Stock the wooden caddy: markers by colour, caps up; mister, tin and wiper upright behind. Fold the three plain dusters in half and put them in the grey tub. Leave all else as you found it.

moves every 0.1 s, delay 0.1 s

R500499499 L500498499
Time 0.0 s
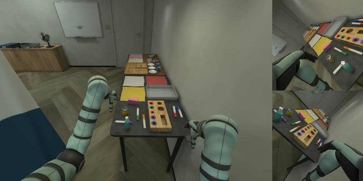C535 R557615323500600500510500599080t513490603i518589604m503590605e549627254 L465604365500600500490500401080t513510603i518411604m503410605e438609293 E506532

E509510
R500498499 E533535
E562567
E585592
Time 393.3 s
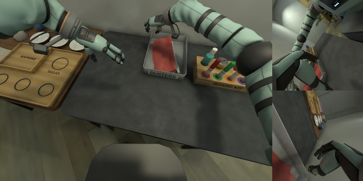C562 R519591388500587550403488522030t513518605i518561606m503561605e577554300 L473569315518597514404514522080t513510603i518411604m504410605e382540278 E500549

hold
L499499498
R501498498
hold
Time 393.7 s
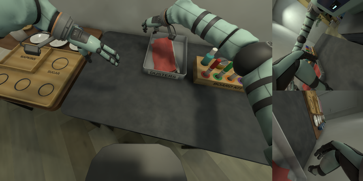C562 R515591389500586551403487522030t513518605i518561606m503561605e576554300 L469569313518597514404514522080t513510603i518411604m504410605e380540276 E500549

hold
hold
L501498499
R502498499 L502498500
hold
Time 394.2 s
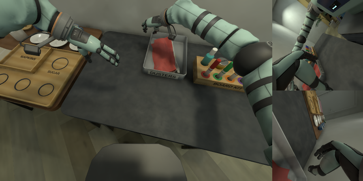C562 R515591388500586551403486522030t513518605i518561606m503561605e576554300 L469568313517597514404514522080t513510603i518411604m504410605e380540276 E500549

L501499499
hold
hold
R500503499
R501508500501501501500
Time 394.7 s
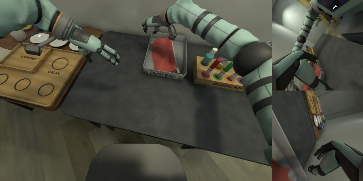C562 R516591389500586551403486522030t513518605i518561606m503561605e576554300 L470569314517597514404514522080t513510603i518411604m504410605e380540276 E500549

R501511501
R501513502501502500500
R502515502
R502517502501502500500
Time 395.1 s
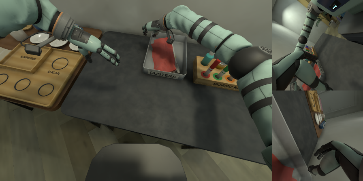C562 R516597390500585552404485524030t513518605i518561606m503561605e575557300 L470569314517598514404514522080t513510603i518411604m504410605e380540276 E500549

R501516502
R502514502501502501500
R501514501
R501512501
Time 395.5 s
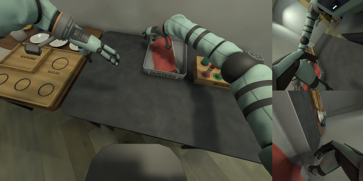C562 R517604392501585553405485526030t513518605i518561606m503561605e572562300 L470569313517597514404514522080t513510603i518411604m504410605e380540276 E500549

R501510500
R500509499
R501507499500501500500
R500505498
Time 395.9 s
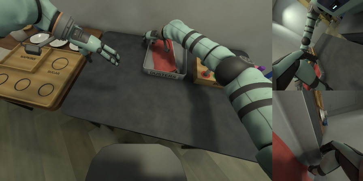C562 R517611393501585553405484527030t513518605i518561606m503561605e570565299 L470569313517597514404514522080t513510603i518411604m504410605e380540276 E500549

R500503498
R501501498
R501501498
hold
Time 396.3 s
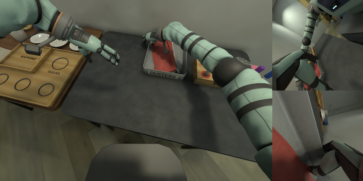C562 R517612393501585553405484527030t512519605i518561606m503561605e569567299 L470569314517597514404514522080t513510603i518411604m504410605e380540276 E500549

hold
R501500500501500500500
Rt502499500
R502500501501500500500
R502500503
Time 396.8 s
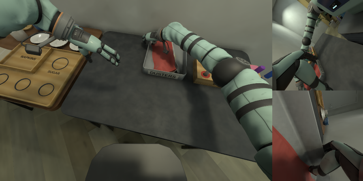C562 R517612393501584554405484527029t511519604i518561606m503561605e568567299 L470569314517597514404514522080t513510603i518411604m504410605e380540276 E500549

R501500504502500499500t503498500
R502500503
R502500503
R501500502501500500500t502497501
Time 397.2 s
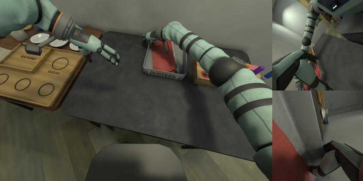C562 R517613396503583555405485527029t513519604i518561606m503561605e565567300 L470569314517597514404514522080t513510603i518411604m504410605e380540276 E500549

hold
hold
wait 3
Rt502497501
R502500499
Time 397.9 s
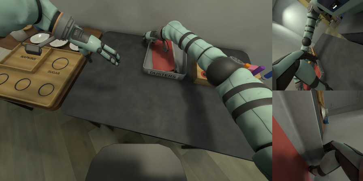C562 R517612397503583556405485527030t513518604i518561606m503561605e564567300 L470569314517597514404514522080t513510603i518411604m504410605e380540276 E500549

R503500501
R503501502501500500500
R502501502502500500500
R503501502
